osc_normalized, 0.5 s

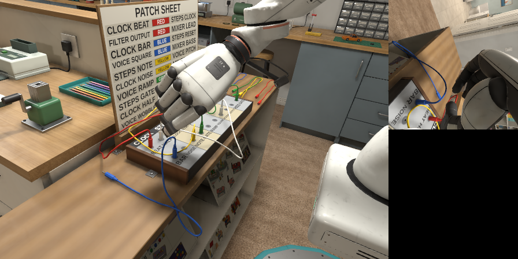R 505 166 130, 59 7 -80, -9 100 2, 9, tips 24 45 154, 25 89 156, 9 62 106, -14 57 94, -30 55 85. Base. Camera 234 579 421, 40 -76 -51, -87 -50 6

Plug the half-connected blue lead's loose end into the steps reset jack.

[0.046, 0.082, 0.030, 0.134, 0.178, -0.525, 0.86, 0.000, 0.000, 0.000, 0.000, 0.000, 0.000, 0.000, 0.000, 0.000, 0.000, 0.000, 0.000, 0.000, 0.000, 0.000, 0.000, 0.000, 0.000]
